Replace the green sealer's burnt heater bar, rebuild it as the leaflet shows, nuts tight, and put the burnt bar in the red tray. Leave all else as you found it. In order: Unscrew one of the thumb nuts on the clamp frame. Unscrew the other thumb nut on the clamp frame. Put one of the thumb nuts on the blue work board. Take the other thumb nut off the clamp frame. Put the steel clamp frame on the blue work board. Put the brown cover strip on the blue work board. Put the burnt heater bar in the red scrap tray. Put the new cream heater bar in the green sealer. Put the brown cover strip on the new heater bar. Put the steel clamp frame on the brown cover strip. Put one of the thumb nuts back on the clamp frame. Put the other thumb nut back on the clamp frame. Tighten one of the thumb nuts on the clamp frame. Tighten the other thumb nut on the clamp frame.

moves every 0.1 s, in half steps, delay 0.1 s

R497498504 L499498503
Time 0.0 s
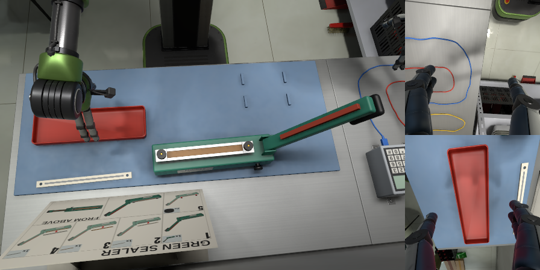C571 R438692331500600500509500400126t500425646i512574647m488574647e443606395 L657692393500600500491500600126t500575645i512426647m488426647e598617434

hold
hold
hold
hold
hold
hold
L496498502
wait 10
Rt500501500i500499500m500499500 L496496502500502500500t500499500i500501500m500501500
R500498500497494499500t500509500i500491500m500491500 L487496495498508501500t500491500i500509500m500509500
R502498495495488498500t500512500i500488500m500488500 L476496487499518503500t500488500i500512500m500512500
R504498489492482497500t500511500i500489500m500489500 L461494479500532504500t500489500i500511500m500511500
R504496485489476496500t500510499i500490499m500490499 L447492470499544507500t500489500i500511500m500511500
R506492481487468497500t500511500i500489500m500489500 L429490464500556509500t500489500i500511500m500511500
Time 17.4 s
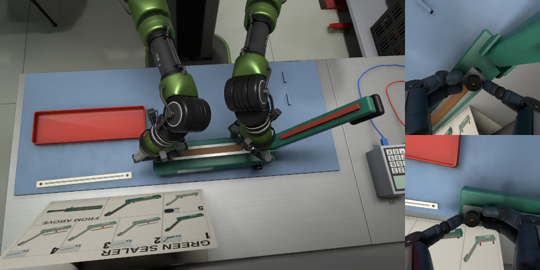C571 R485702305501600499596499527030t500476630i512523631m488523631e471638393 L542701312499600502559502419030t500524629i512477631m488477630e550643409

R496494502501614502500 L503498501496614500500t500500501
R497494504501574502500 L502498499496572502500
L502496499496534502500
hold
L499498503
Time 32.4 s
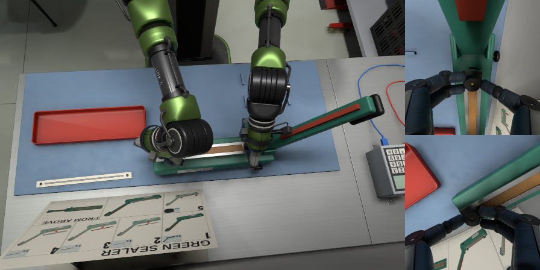C571 R484701304500600500595500467022t500479630i512518631m488519631e474625379 L543701312500600500503500400022t500520630i512481630m488481630e555648415

R500498504500496500500i500495500m500495500 L499498503500496500500i500505500m500505500
R500498504500490500500i500500499m500495500 L499498503498490501500i500505500m500505500
R499498503500478500500t500502499i500498499m500499499 L501498502498480501500t500497498i500501499m500501499
R499498503500446500500t500507497i500496498m500497498 L501500502500446500500t500493497i500503498m500503498
R499498503500410500500t500510495i500493497m500495496 L498500501500410500500t500489495i500505497m500506496
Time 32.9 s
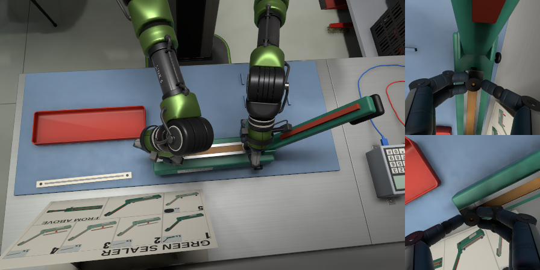C571 R485701304500600500597500476019t500478629i512515631m488514631e474626380 L543701312500600500511500401019t500522629i512485630m488485631e554648416

R499498503500382500500t500507496i500495497m500496497 L498498501500382500500t500493496i500503498m500505497
R497498504498370501500t500507496i500494497m500495497 L498498501500370500500t500493496i500504498m500506497
R497498504496366502500i500493497 L498498501499364498500t500492496i500505498
R497498504496364502500t500508496m500494497 L498496501501362497500t500491496m500507497
R499498503496364502500t500509496i500492497m500493497 L500496500500362496500m500506497
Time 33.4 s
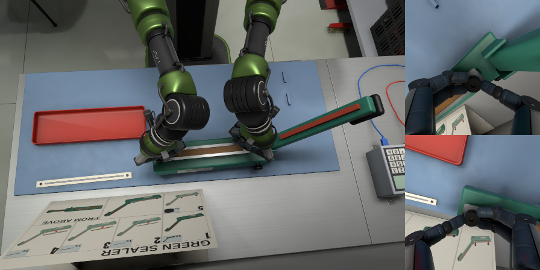C571 R485701305501600501584498555017t500480629i512515630m488514630e470639394 L543701312498600501580502440017t500520628i512485630m488486630e550643408

R499498503496364502500 L500496500501364497500i500506498
R499498503496364502500 L501496502501364497500
R498498501496372502500i500492496 L501496502501370497500
R499498498496408500500 L502496504503406496500
R499498498496448500500 L502496504501446497500
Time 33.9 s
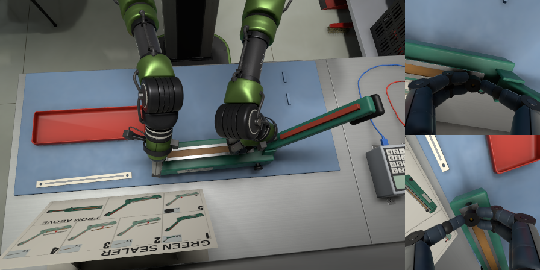C571 R484701305500600501506499600017t500480629i512514631m488514631e463647405 L542701312499600499596501529017t500520628i512485630m488486630e545628391

L502496504502478499500
R500498500 Lt500493497i500505498m500505497
Lt500495498i500504498
Lm500505497
hold
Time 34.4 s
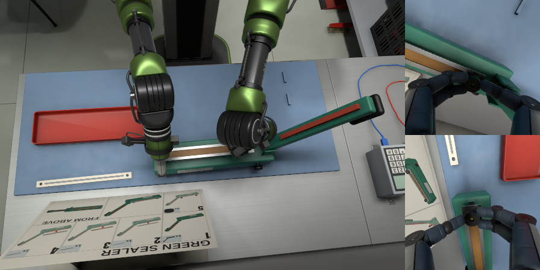C571 R484701305500600500490500600017t500480629i512515631m488515631e461648407 L543701312499600500590500543017t500520629i512485630m488486631e545622386

R501498502500500500500
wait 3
R501498502500502500500t500505498i500494498m500495498 Lt500497499i500503499m500503498
R500498500500504500500t500501500i500499500m500499500 L502498504500502500500t500499500i500501500m500501500
R500498500500510500500t500499500i500501500m500501500 L502498504500508500500t500501500i500499500m500499500
R500498500500522500500t500497500i500503500m500503500 L502498504500520500500t500503500i500497500m500497500
R499498503502556499500t500496500i500504500m500504500 L501498502498554501500t500504500i500496500m500496500
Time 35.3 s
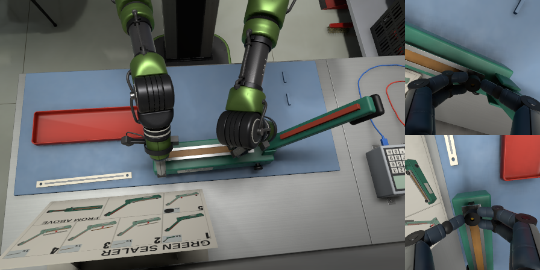C571 R484701304500600500493500600020t500479629i512516631m488516631e461648406 L543701312500600500591500541020t500521629i512484630m488484631e545623386

R500498504502592499500t500495500i500507500m500507500 L499498503498592501500t500504500i500496500m500496500
R502498504500620500500t500498500m500507500 L500498504498620501500t500502500i500495500m500494500
R501498502499632503500m500504499 L501498506497632499500t500499500i500496500
R500496500499636503500t500501500 L503498505497636499500t500499500i500497500
R500496500499638503500 L504498504496636497500
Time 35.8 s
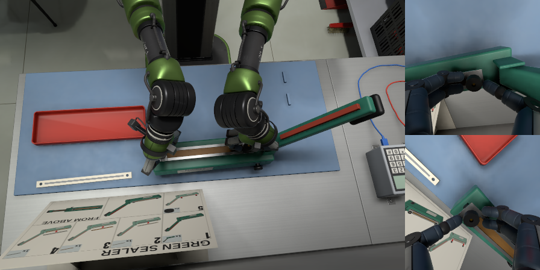C571 R484701305501600501558498582031t500475629i512523631m488523631e466646402 L542701312498600501596502474029t500524629i512478630m488478631e546635398

R499496498499638503500 L504498503496636497500
R499496498500638504500 L502498504497636499500
R498496501502638504500 L504496503497636499500
R499496503502630504500 L503496501496630500500
R497494504502594504500 L502496499496594500500
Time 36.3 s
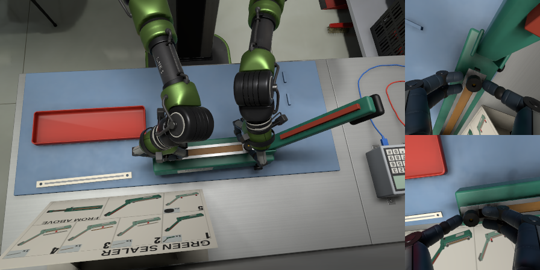C571 R485701304501600500600499499030t500476629i512523631m488523630e473633387 L542701312500600502534502406030t500524629i512477630m488477631e552646412

R496494504501552502500
hold
L499498503498506501500
R497498504500502500500
R499498503
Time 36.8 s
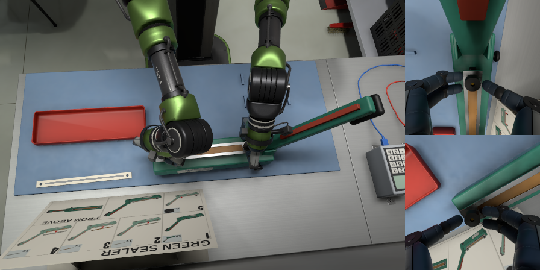C571 R484701305500600500594500467030t500476629i512523631m488523630e474625379 L543701312500600500503500400030t500524629i512477630m488477631e555648415

hold
hold
Rt500505500i500494499m500495500 Lt500495500i500505500m500505500
R500496504500498500500
R500496504500496500500t500505500 L501498502500498500500t500495500i500505500m500505500
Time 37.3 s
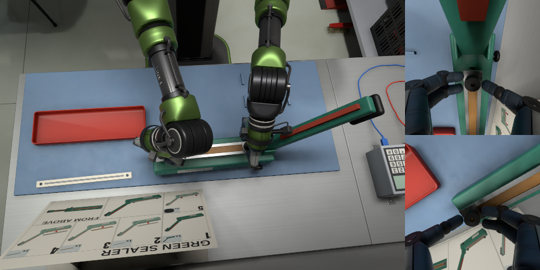C571 R484701304500600500594500467026t500478629i512521631m488521630e474625379 L543701312500600500503500400026t500522629i512479630m488479631e555648416

Rt500499500i500495500m500495500 L501498502500496500500t500501500i500505500m500505500
R501498502500496500500t500499500i500495500m500495500 Lt500501500i500505500m500505500
R501498502500496500500i500495500 L500500504500496500500i500505500m500505500
R499498503500490500500i500501500m500495500 L499498503500490500500t500499500i500501500m500501500
R499498503500480500500t500502499i500499500m500499500 L501498502500480500500t500495498i500502499m500502498
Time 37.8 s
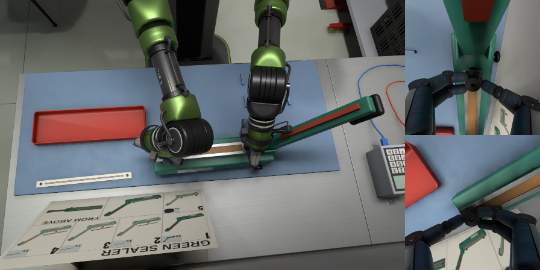C571 R485701304500600500595500470020t500478630i512515631m488515630e474625379 L543701312500600500505500400019t500522630i512485631m488485631e555648416

R499498503500446500500t500506497i500496498m500497498 L499500503502446499500t500491496i500504498m500504497
R499500503500410500500t500508495i500494497m500496497 L499500503502410499500t500490494i500506496m500507496
R500498504500382500500t500507497i500496498m500497498 L499498503500382500500
R498498505498370501500t500507497i500495498m500497498 L499498503499370498500t500490495i500507497m500508497
R497498504498366501500t500508497m500496498 L501498502499364498500m500507497
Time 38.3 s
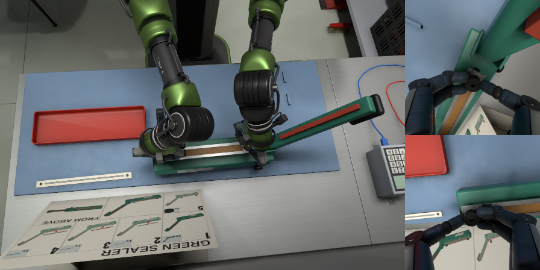C571 R485701304501600501598499520018t500479629i512515630m488514630e473633387 L543701312499600501553502415017t500520628i512485630m488485630e552646412

R499498503498364501500t500509496i500493497m500495497 L500498500499364498500
R499498503498364501500m500494497 L501498502498364496500
R499498503496364500500 L501498502500364496500
R499498503496364500500 L501498502503364496500
R498498501496370500500 L501498502503370496500
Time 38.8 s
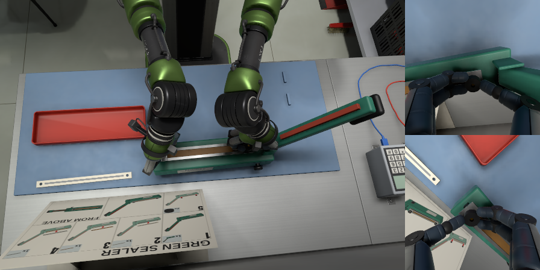C571 R484701305500600502541498591018t500480629i512515630m488514630e466645402 L543701312498600500600502494016t500519628i512486630m488486630e546636399

R500496500496406500500 L502496504503406496500
L502496504501446497500
Rt500507497
Rt500506498i500495498m500496498
R500498500499498498500t500506497i500494497m500495497
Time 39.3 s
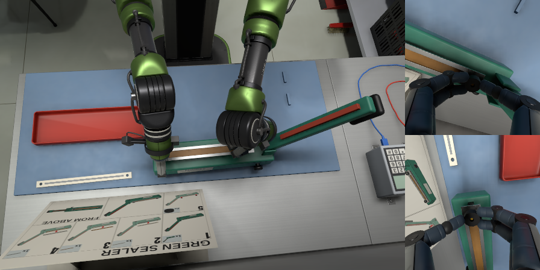C571 R484701305499600500491500600018t500480629i512515631m488514630e462648406 L543701312500600500590500543016t500519628i512486630m488486630e545623386

Rt500508496m500494497
Ri500492496 L500496504
Rt500509496m500493496
hold
hold
Rt500504498i500496498m500496498 L500496504500502500500t500496498i500503498m500504498
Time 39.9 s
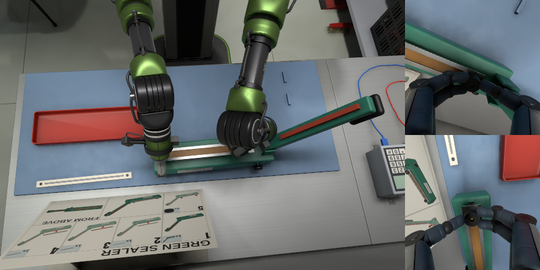C571 R484701305500600500491500600018t500480629i512515631m488515630e461648406 L543701312500600500590500544016t500519628i512486630m488486630e545623386

R501498502500504500500t500499500i500499500m500499500 L499496503500504500500t500501500i500501500m500501500
R501498502500508500500t500498500i500501500m500501500 L499496503500508500500t500502500i500499500m500499500
R501498502500520500500t500497500i500503500m500503500 L502498504500520500500t500502500i500497500m500497500
R501498502500554500500t500496500i500504500m500504500 L502498504500554500500t500503500i500496500m500496500
R501498502500592500500i500504500m500504500 L502498504500592500500t500504500i500492500m500493500
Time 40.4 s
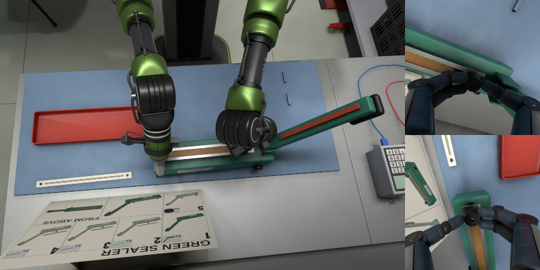C571 R484701305500600501498499600023t500477629i512517631m488517630e462648406 L543701312500600500593500537021t500522629i512484630m488484630e545623387

R501498502498620501500t500499500i500505500m500506500 L500498504498618501500t500504500m500494500
R501498502498632501500 L503498505498632501500
R502496499497636504500m500503500 L503498505497636499500t500499500
R500496500499638503500 L503498505497636499500
R500496500499638503500 L502498504497636499500
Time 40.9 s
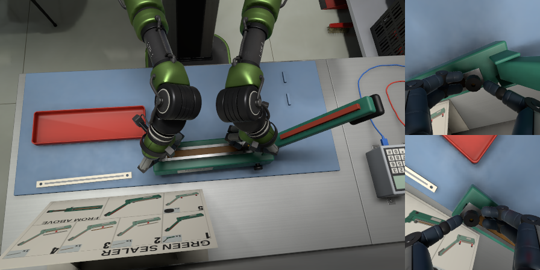C571 R485701305501600501572499569030t500476629i512523631m488523631e467644400 L542701312498600501590502455031t500525629i512477631m488477631e547638402

R500496500499638503500 L501498502497636499500
R498496501501636502500 L503498501497638499500t500500501
R498496501502630504500 L503496501496630500500
R497494504502594504500 L502496499494594501500
R496494504502554504500 L502496499
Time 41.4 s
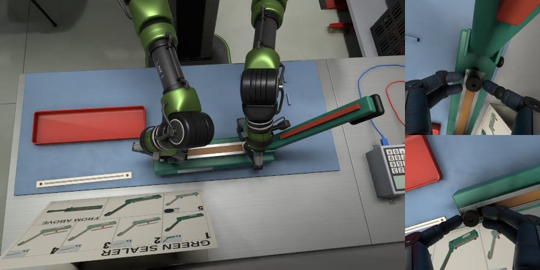C571 R485701304501600500598499482030t500476629i512523631m488523631e473630384 L543701312500600502517502401030t500524630i512477631m488477631e553647414

hold
hold
L500498504500502500500
hold
hold
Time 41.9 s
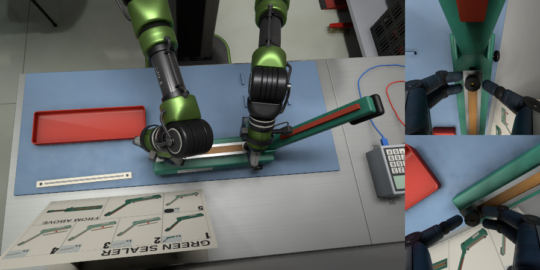C571 R484701305500600500594501467030t500476629i512523631m488523631e474624379 L543701312500600500502500400030t500524630i512477631m488477631e555648416

hold
R501498502499498498500t500505500i500495500m500495500 Lt500495500i500505500m500505500
L498498501500498500500
R500498504499496498500i500495500m500495500 Lt500495500i500505500m500505500
R500498504500496500500t500499500i500495500m500495500 L499500503500496500500t500500499i500505500m500505500
R500498504500496500500i500495500m500495500 Li500505500m500505500
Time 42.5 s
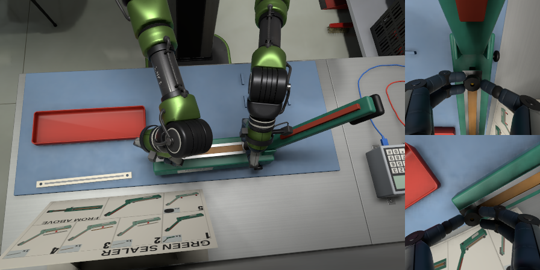C571 R484701304500600500595500468022t500479629i512518631m488518631e474625379 L543701312500600500503500400021t500520630i512481631m488482631e555648415

R502498504500496500500i500495500m500495500 L500500504500496500500i500505500m500505500
R499498503500490500500i500497500m500495500 L501498502500490500500i500505500m500499500
R499498503500480500500t500504499i500498499m500498499 L501498502500480500500t500497499i500501499m500501499
R497498504500446500500t500508496i500496497m500497497 L500498500502446499500t500493497i500502498m500504498
R497500504498410501500t500511494i500494496m500495496 L499498503502410499500t500492496i500503497m500506497
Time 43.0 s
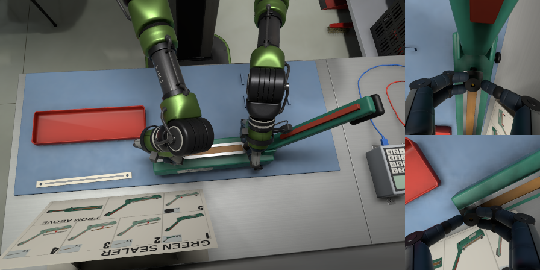C571 R485701304500600500597500476019t500478629i512514631m488514631e474626380 L543701312499600500511500401019t500521629i512486631m488484631e554648415

R500498504498382501500t500510495m500494496 L499498503502382499500t500493497
R500496504498370501500i500492496 L499496503499370498500i500504498m500505498
R500496504498366501500m500493497 L499496503498364496500t500493497m500505498
R499496503498364501500 L498496501498364496500t500492496i500505497m500506497
R499496503496364502500 L501496502500364496500t500491495i500506497m500507497
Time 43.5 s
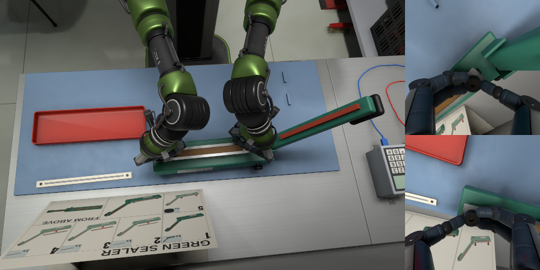C571 R485701304501600501588498547017t500480628i512514630m488514630e470639394 L543701312498600501574502433017t500520629i512486630m488486630e550643408

R499496503496364502500 L501496502501364497500
R499496503496364500500 L501496502501364497500t500491496
R498496501496372500500 L501496502501370497500
R500496500496406500500 L502494504503406496500
L500494504504446498500
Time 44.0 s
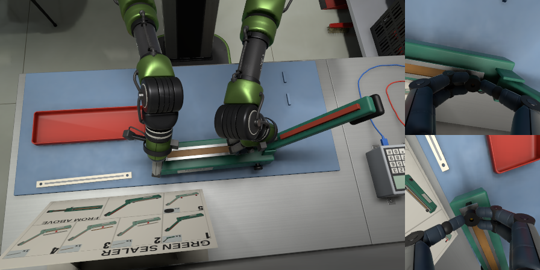C571 R484701305500600501514499599017t500480628i512514630m488514630e463647405 L543701311499600499598501521016t500520628i512486630m488487630e545628391

hold
R500496500 L500496504
hold
hold
L500496504
hold
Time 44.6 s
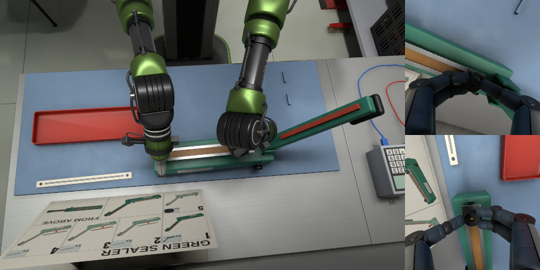C571 R484701305500600500490500600017t500480628i512514631m488515630e461648407 L543701312500600501590500544016t500520628i512486630m488486630e545621385

Rt500506498i500494497m500494497 Lt500493497i500504498m500504498
Rt500502499i500498499m500498499 Lt500498499i500502499m500502499
R500496500500504500500t500499500i500501500m500501500 L500496504498504501500t500501500i500499500m500499500
R500496500500510500500t500498500i500502500m500502500 L500496504498510501500t500502500i500498500m500498500
R501498502500520500500t500497500i500503500m500503500 L500496504500520500500t500503500i500497500m500497500
R502498504500554500500t500496500i500504500m500504500 L499498503500554500500t500504500i500496500m500496500
R502498504500590500500t500498500m500504500 L500498504500590500500
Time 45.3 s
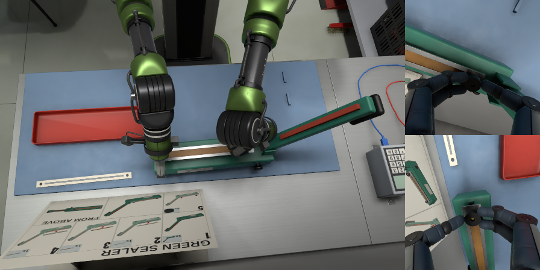C571 R484701304500600500495500600022t500478629i512517631m488517631e462648406 L543701312499600500592500539021t500522629i512484630m488484630e545623387

R501498502500618500500t500501500i500505500m500505500 L502498504498618501500i500495500m500495500
R501498502500632500500t500501500 L503498505497632499500t500499500i500496500m500496500
R500496500499636503500t500500501 L503498505497636499500
R500496500499638503500 L503498505497638499500i500498500m500498500
R500496500499638503500 L504498503497636499500
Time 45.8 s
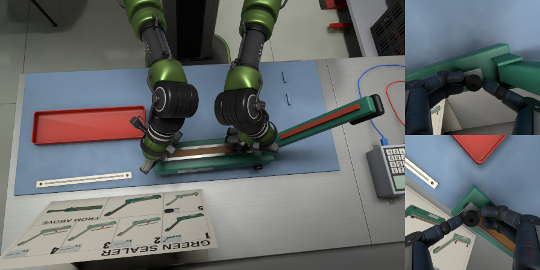C571 R485701305502600501565498576029t500477629i512522631m488523631e467644400 L542701312499600501593502464029t500524629i512478630m488478630e547638402

R500496500499638503500 L504498503497636499500
R498496501501638502500 L504498503496636500500
R496496502502630504500 L503496501496630500500
R496496502502594504500 L502496499496594500500
R496494504502554504500
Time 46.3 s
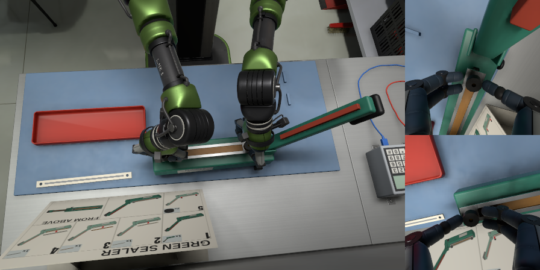C571 R485701304501600499599499490030t500476630i512523631m488523631e473630384 L543701312500600502525502403029t500524629i512477630m488477630e553647414

L501498502498522501500
Lt500501501
hold
L499498503
hold
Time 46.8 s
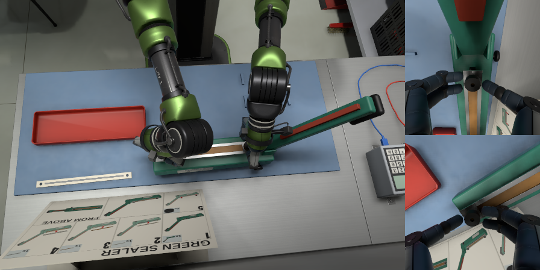C571 R484701305500600500594500467030t500476630i512523631m488523631e474625379 L543701312500600500502500400030t500524629i512477630m488477630e555648415

R501498502t500505500i500494499m500495500 Lt500495500i500505500m500505500
R501498502499498498500 L501498502500498500500
R501498502499496498500t500505500m500495500 L499498503500496500500t500495500i500505500
Rt500500499i500495500m500495500 Lt500499500i500505500m500505500
R500498504500496500500t500499499i500495500m500495500 L499498503500496500500i500505500m500505500
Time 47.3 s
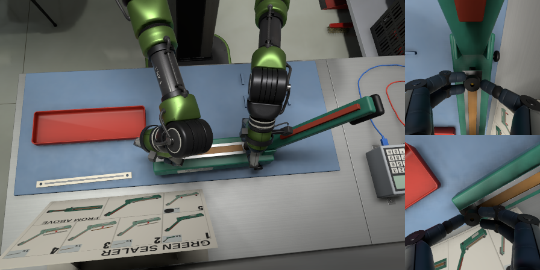C571 R484701304500600500595500468021t500480630i512517630m488518631e474625379 L543701312500600500503500400022t500521630i512482630m488482630e555647415

R502498504500496500500i500495500m500495500 Li500505500m500505500
R500498504500492500500i500501500m500495500 L501498502498494501500i500499500m500505500
R499498503500488500500t500502499i500499499m500499499 L501498502498488501500t500496498i500501499m500501499
R497500504500464500500t500506497i500496498m500498498 L501500502500464500500t500492496i500504497m500503497
R499500503500428500500t500508496i500494497m500496497 L499500503502426499500t500489494i500507496m500506496
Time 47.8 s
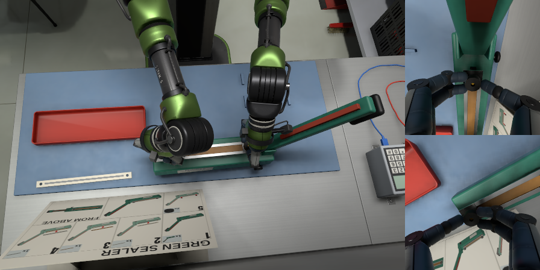C571 R485701304500600500596500473019t500478629i512515631m488514631e474626380 L543701312499600500508500400019t500521630i512484631m488485631e555648415

R499498503500394500500t500507497 L499498503502394499500t500493496i500505498m500505497
R499498503498374501500t500507497 L499498503499374498500t500493497
R499498503498366501500t500508497m500495498 L498498501499366498500t500492496i500506498m500506497
R499498503496364502500t500509496i500493497 L498498501498364496500t500491496m500507497
R499498503496364502500m500494497 L500498500498364496500t500490495
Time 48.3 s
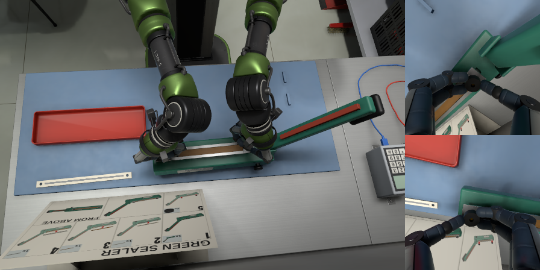C571 R485701305501600501588498547017t500479629i512514630m488514630e471638392 L543701312498600501574502433018t500520629i512485630m488485630e550644409

R498498501496364502500 L501498502501362497500
R498498501496364500500 L501498502501362497500
R500498500496364500500 L501498502501362497500
R500498500496388500500 L502496504503386496500
R499498498496428500500 L502496504503426496500
